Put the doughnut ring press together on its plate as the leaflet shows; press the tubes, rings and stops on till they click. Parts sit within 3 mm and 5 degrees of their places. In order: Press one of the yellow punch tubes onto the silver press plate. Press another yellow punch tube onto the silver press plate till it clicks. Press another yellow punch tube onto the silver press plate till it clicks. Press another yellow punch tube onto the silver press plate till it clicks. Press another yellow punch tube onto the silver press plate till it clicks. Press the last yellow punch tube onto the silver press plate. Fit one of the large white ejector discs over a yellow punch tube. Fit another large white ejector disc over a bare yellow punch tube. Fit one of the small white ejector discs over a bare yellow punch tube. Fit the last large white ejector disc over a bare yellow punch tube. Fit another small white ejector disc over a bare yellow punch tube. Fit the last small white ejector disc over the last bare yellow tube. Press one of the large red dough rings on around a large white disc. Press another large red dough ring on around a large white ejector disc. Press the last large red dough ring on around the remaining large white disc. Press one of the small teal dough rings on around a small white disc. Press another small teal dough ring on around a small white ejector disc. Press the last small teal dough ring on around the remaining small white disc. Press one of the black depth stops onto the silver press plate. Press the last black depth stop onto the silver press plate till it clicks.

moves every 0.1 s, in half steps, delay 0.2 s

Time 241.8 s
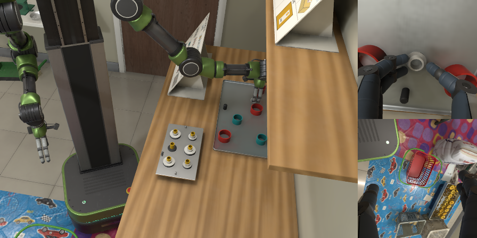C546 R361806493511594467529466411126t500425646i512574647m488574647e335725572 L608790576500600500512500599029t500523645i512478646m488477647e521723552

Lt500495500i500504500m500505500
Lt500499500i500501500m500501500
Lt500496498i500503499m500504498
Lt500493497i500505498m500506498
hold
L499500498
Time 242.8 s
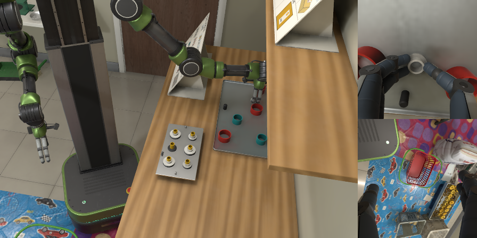C546 R361807493511594467529466411126t500425646i512574647m488574647e335725572 L608791576500600500512500599021t500518645i512481646m488480647e521723552

L464448468500518500500
L441456447500530500500
L423468431500540500500
L414476425500544500500
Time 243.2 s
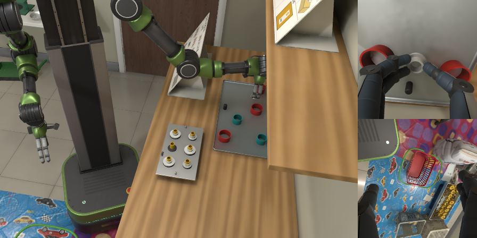C546 R361806493511594467529466411126t500425646i512574647m488574647e335725572 L606782574500600500515500599019t500517645i512481646m488481647e517726552

L408482421501546502500
L408486421501548502500
L409488420500548500500
L409490420500548500500
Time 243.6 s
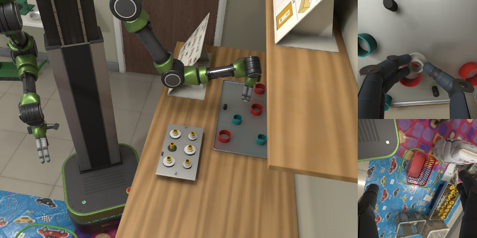C546 R361806493510594467529466411126t500425646i512574647m488574647e335725572 L592777562500600500539500592019t500517645i512481646m488481647e500737548

L409490420500548500500
L408490421501546502500
L408490421499548503500
L409488420498548501500
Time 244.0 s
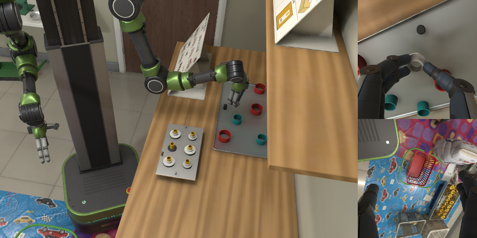C546 R361806493510594467529466411126t500425646i512574647m488574647e335725572 L579775550501600500561499579019t500517645i512481646m488481647e483743545

L409490420498548501500
L409492420500546500500
L409494420500546500500
L409496420500546500500
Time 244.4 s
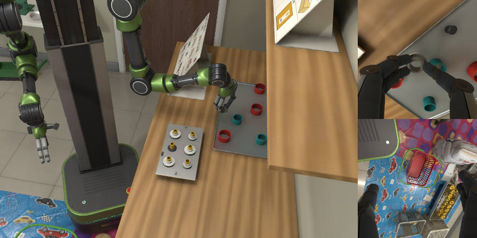C546 R361806493510594467529466411126t500425646i512574647m488574647e335725572 L561773535501600500583499556019t500517645i512481646m488481647e468746546

L409496420498548501500
L408500421499548503500
L408500421499548503500
L407502419499548503500
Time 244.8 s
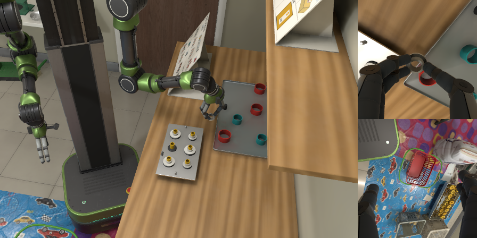C546 R361806493510594467529466411126t500425646i512574647m488574647e335725572 L545771522501600500595499531019t500517645i512481646m488481647e456747550

L409502420498548501500
L409502420498546501500
L409504420498546501500
L409506420500546500500
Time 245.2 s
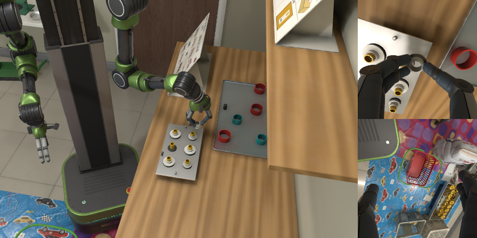C546 R361806493511594467529466411126t500425646i512574647m488574647e335725572 L530771508500600500600500502019t500517645i512481646m488481647e449746557

L410508422500546500500
L416512424499544503500
L430516437499536503500
L451518454499526503500
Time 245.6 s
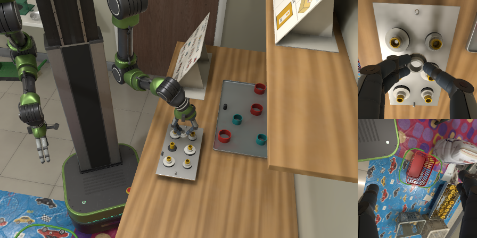C546 R361806493511594467529466411126t500425646i512574647m488574647e335725572 L514772495501600500597499475019t500517645i512481646m488481647e449745563

L473514473498516501500
hold
L496504495
hold
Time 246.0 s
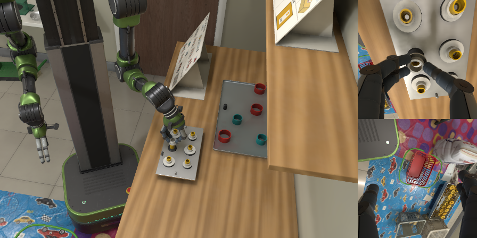C546 R361806493511594467529466411126t500425646i512574647m488574647e335725572 L505774487500600500591500458019t500517645i512481646m488481647e450745565

hold
L500506496500500509500
L502508495500500515500
L503510497500500515500
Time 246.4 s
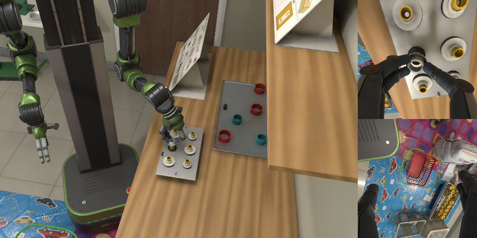C546 R361806493511594467529466411126t500425646i512574647m488574647e335725572 L504774486500600499590500457019t500517645i512481646m488481647e450745565

L501512497
L499514498
L499516498
L499522498
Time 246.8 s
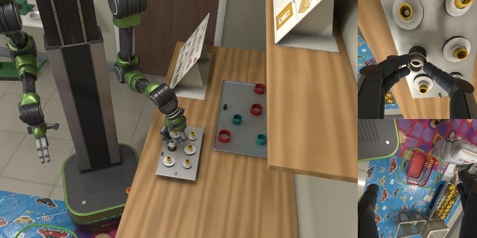C546 R361806493511594467529466411126t500425646i512574647m488574647e335725572 L504776486492600499590506457019t500517645i512481646m488481647e451745563

L499528498
L498528496
L498524496
L498518496
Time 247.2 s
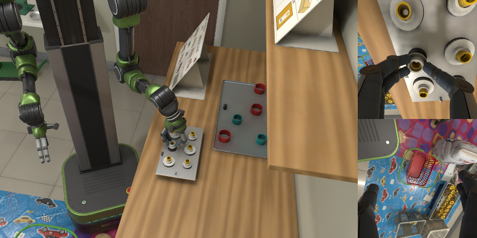C546 R361806493511594467529466411126t500425646i512574647m488574647e335725572 L504779486492600499590507457019t500517645i512482646m488481647e450745564

L499512498t500496499i500502500m500504499
L499508498t500499500i500501500m500501500
L499506498t500501500i500499500m500499500
Lt500502500i500498500m500498500
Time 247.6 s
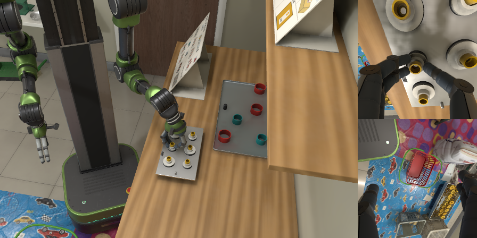C546 R361806493511594467529466411126t500425646i512574647m488574647e335725572 L504782486492600499590507457019t500517645i512481646m488481647e450745564

Lt500503500i500496500m500496500
Lt500504500i500496500m500495500
Li500496500
Li500495501m500498500
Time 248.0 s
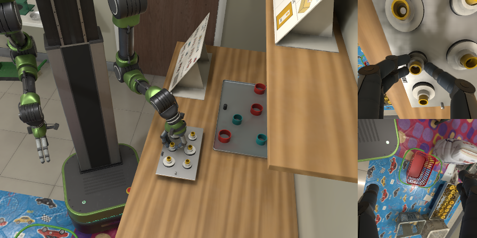C546 R361807493511594467529466411126t500425646i512574647m488574647e335725572 L504782486492600499590507457024t500520645i512480646m488479647e450745564

Lt500501500m500499500
L498500496t500501500i500499501
L498486496t500502500
L501468497t500504500i500499500m500498500
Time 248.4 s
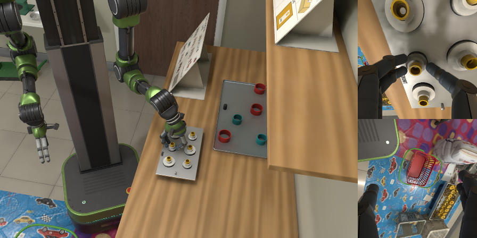C546 R361806493511594467529466411126t500425646i512574647m488574647e335725572 L504783486492600499590507457030t500523645i512476646m488476647e449745564

L509456500500496500500t500512500i500490500m500489500
L522454505500492500500t500517500i500484500m500484500
L552462518500484500500m500486500
L585472532501476497500t500508500
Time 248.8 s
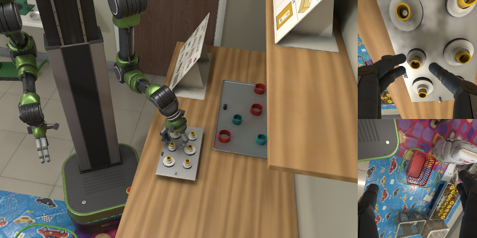C546 R361806493511594467529466411126t500425646i512574647m488574647e335725572 L505777486492600499590507458043t500531645i512471647m488471647e450745563

L611484542503470497500
L624492547502466495500
L629498549504464494500
L630500551503462492500
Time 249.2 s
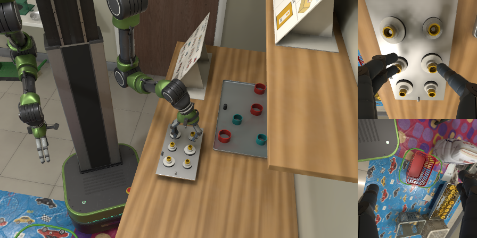C546 R361806493511594467529466411126t500425646i512574647m488574647e335725572 L520772492493600498595506471064t500541645i512460647m488460647e452746557

L632502550505462491500
L631504549505462491500
L626510547504464494500
L618516544504466494500
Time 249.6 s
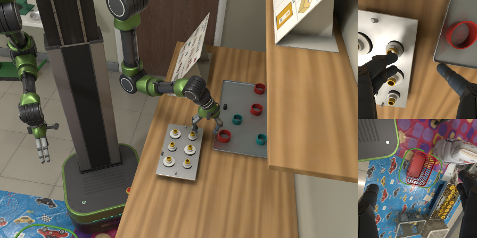C546 R361806493511594467529466411126t500425646i512574647m488574647e335725572 L542772501497600498600503493065t500541645i512460647m488460647e459747549

L590526534503474497500
L558536522501484497500
L528546509501492497500
L510550502
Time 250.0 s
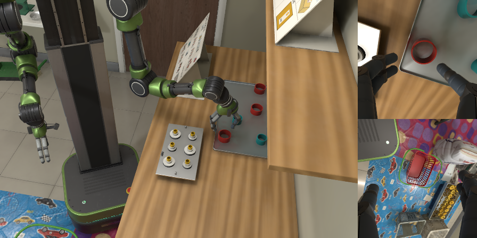C546 R361806493511594467529466411126t500425646i512574647m488574647e335725572 L561775509499600500599501511065t500541645i512460647m488460647e471746543

L501540497
L498524496
hold
hold
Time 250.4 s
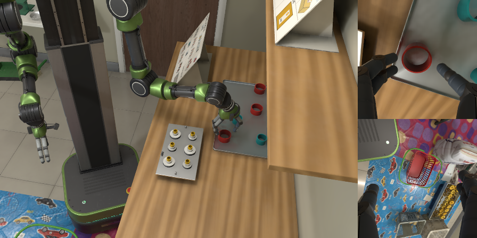C546 R361806493511594467529466411126t500425646i512574647m488574647e335725572 L564782510500600500599500513065t500541645i512460647m488460647e471746543

hold
L499508498
L497516499
L497524499
L497526499
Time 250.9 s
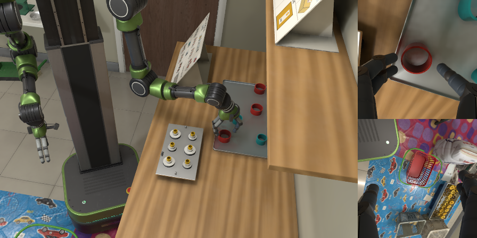C546 R361806493511594467529466411126t500425646i512574647m488574647e335725572 L564783510500600500599500513065t500541645i512460647m488460647e471746543

L499524498
L499518498t500496500i500504500m500504500
L499512498t500495500i500505500m500505500
L499508498t500495500i500505500m500505500
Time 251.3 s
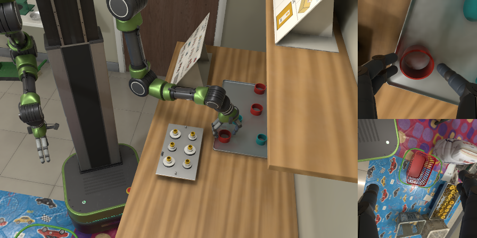C546 R361806493511594467529466411126t500425646i512574647m488574647e335725572 L563787510500600500599500513064t500541645i512460647m488460647e470746544

Lt500495500i500505500m500505500
Lt500495500i500505500m500505500
Lt500500501i500505500m500505500
Lt500498500i500501500m500502500
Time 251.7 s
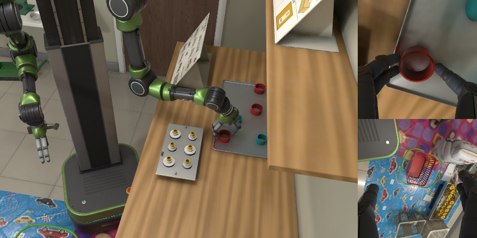C546 R361806493511594467529466411126t500425646i512574647m488574647e335725572 L563789510500600500599500513053t500536645i512466647m488465647e470746544

Lt500494499i500503499m500503499
L498498496t500489498i500505499m500505499
L498482496i500506499m500506499
L498460496i500507499m500508499
L501432497
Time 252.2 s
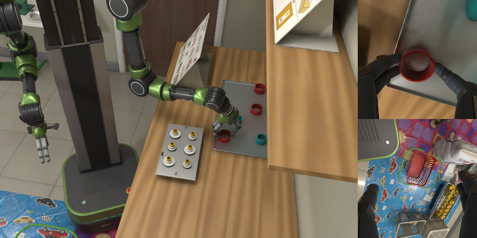C546 R361806493511594467529466411126t500425646i512574647m488574647e335725572 L563788510500600500599500513051t500534645i512466647m488466647e470746544

L498416496
L492420493500502500500
L479436483500506500500
L451458465501516502500
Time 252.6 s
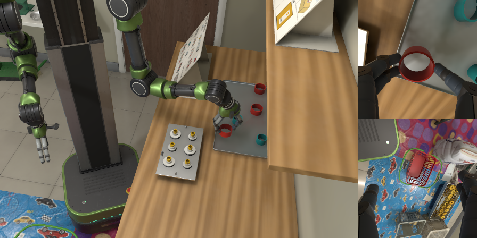C546 R361806493511594467529466411126t500425646i512574647m488574647e335725572 L563777510500600500599500513051t500534645i512466647m488466647e471745543

L424472447501526502500
L399484431501532502500
L390492424500536500500
L383498421500536500500
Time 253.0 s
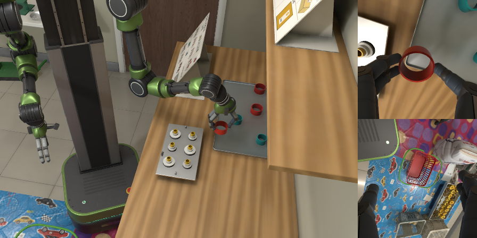C546 R361806493510594467529466411126t500425646i512574647m488574647e335725572 L555769504500600500600500503051t500534645i512466647m488466647e470746543

L383500421500538500500
L385502420498538501500
L385502420499538503500
L385504420499538503500
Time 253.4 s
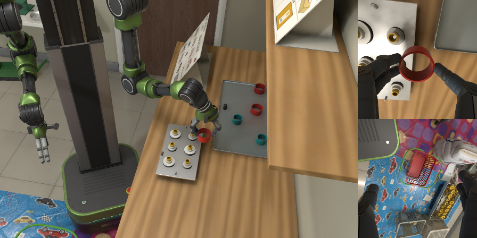C546 R361806493510594467529466411126t500425646i512574647m488574647e335725572 L535768491501600500598499481051t500534645i512466647m488466647e461746547

L385506420499538503500
L386510422498536501500
L392512426498534501500
L414518440500528500500
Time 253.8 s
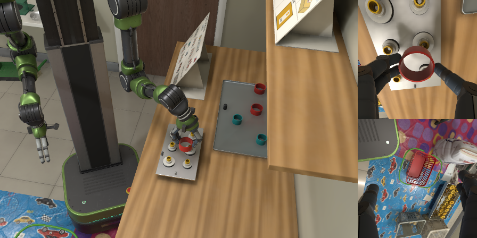C546 R361806493511594467529466411126t500425646i512574647m488574647e335725572 L516768477500600500591500460051t500534645i512466647m488466647e458747550

L439522457501520502500
L467518475
L485510487499504503500
hold
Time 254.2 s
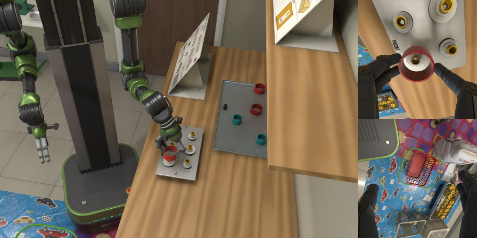C546 R361806493511594467529466411126t500425646i512574647m488574647e335725572 L501771468501600500584500446051t500534645i512466647m488466647e458747551

hold
hold
L501514497t500486497i500511498m500512498
L501524497t500480495i500515497m500516497
L501532497
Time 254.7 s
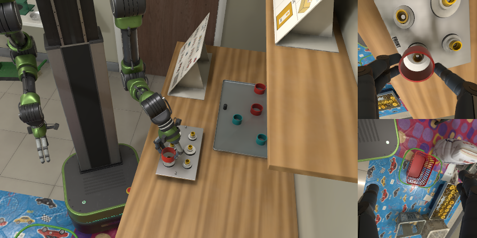C546 R361806493511594467529466411126t500425646i512574647m488574647e335725572 L501772467500600500584500445051t500534645i512466647m488466647e458747551

L501532497t500481495i500515497
L501528497t500483496m500515497
L499522498t500484496i500514497m500514497
L499520498
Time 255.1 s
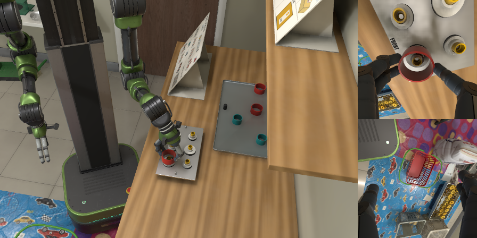C546 R361806493511594467529466411126t500425646i512574647m488574647e335725572 L501776467500600500584500445050t500533645i512467647m488466647e458747552

L499520498t500480495i500517496m500517496
L498520496t500468488i500527492m500528492
L498518496t500459481i500534488m500535488
L498520496t500459481i500535488
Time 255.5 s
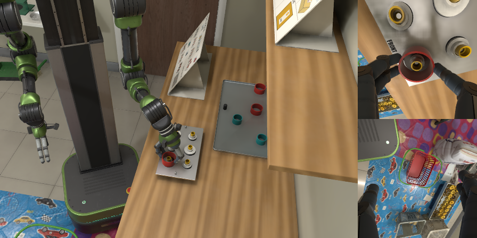C546 R361806493511594467529466411126t500425646i512574647m488574647e335725572 L501779467500600500584500445050t500533645i512467646m488466647e457746553

L499526498m500536488
L499536498i500536488
L499546498i500535488m500536488
L497546499
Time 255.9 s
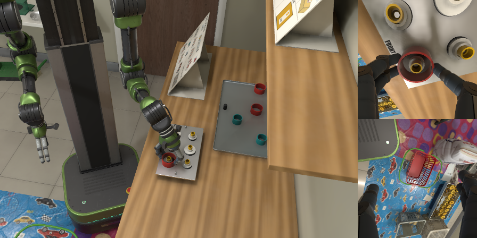C546 R361806493511594467529466411126t500425646i512574647m488574647e335724572 L501781467500600499584500445048t500532644i512467646m488466646e457746554

Lt500469488i500527493m500527493
L497532499t500489498i500510499m500510499
L497522499t500501501i500500501m500500501
L497512499t500502501i500499501m500498501
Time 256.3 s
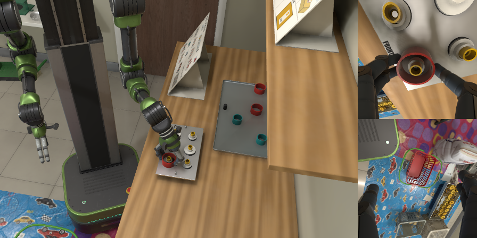C546 R361807493511594467529465411126t500425646i512574647m488574647e335725572 L501783467500600499583500445048t500532643i512466645m488466646e457746554

L498498501t500503500i500498500m500497500
L498488501t500503500i500497500m500496500
L499486498t500506501i500494500m500495500
L499490498t500506501i500496500
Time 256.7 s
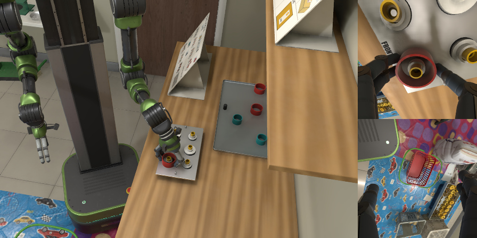C546 R361807493511594467529466411126t500425646i512574647m488574647e335725572 L501784467499600500584501445054t500535644i512464646m488464647e457747554

Lt500504501m500498500
hold
hold
L499484498
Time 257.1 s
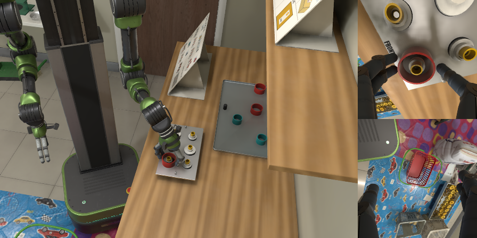C546 R361806493511594467529466411126t500425646i512574647m488574647e335725572 L501782467500600500584500445065t500541645i512460646m488460647e457746554

L502466499
L511456506500498500500
L523458518500492500500
L551468541500484500500
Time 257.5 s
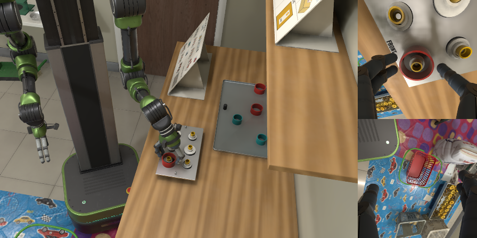C546 R361806493511594467529466411126t500425646i512574647m488574647e335725572 L501778467500600500584500445065t500542645i512460646m488460647e457746553

L575478561502476499500
L596488578502472499500
L603494583502468499500
L606498586502468499500
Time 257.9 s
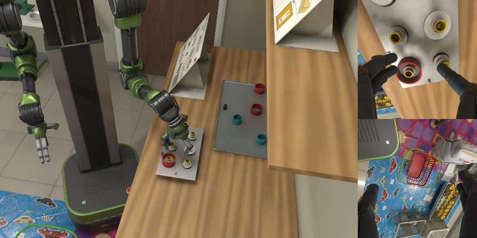C546 R361806493511594467529466411126t500425646i512574647m488574647e335725572 L511773475500600500589500454065t500542645i512460646m488460647e457746553

L606500586501466497500
L607502588501468497500
L607502588501466497500
L607502588502468499500
